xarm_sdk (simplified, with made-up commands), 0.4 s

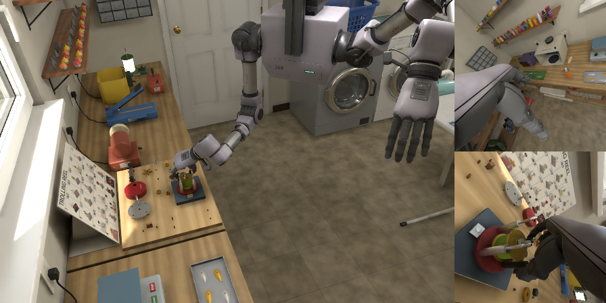R 372 -391 106, -31 -33 -89, 64 -77 6, 44, tips 16 6 124, 24 85 126, 5 44 68, -12 41 60, -27 39 55. L 592 425 635, 0 0 -100, -100 0 0, 96, tips 15 12 123, 26 -105 124, 5 -106 125, -16 -106 122, -40 -102 103. Base. Camera 1357 447 1127, -69 -42 -59, -48 88 -7
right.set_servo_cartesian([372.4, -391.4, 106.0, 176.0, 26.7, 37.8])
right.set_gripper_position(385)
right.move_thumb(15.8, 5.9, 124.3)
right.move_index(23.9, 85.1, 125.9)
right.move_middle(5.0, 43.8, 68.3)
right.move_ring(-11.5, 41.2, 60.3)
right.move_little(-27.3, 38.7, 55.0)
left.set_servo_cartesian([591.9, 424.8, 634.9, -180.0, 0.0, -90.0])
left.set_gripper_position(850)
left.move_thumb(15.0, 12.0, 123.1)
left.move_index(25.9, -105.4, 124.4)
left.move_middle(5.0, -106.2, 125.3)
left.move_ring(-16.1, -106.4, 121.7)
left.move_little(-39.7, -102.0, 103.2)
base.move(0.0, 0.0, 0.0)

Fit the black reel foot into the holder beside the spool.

right.set_servo_cartesian([373.0, -391.0, 105.1, 176.0, 26.1, 37.8])
right.set_gripper_position(435)
right.move_thumb(15.4, 1.6, 124.3)
right.move_index(24.1, 89.3, 125.9)
right.move_middle(5.0, 43.9, 69.2)
right.move_ring(-11.5, 41.3, 61.1)
right.move_little(-27.4, 38.8, 55.6)
left.set_servo_cartesian([592.0, 424.9, 635.0, -180.0, 0.0, -90.0])
base.move(0.1, 0.1, 0.0)
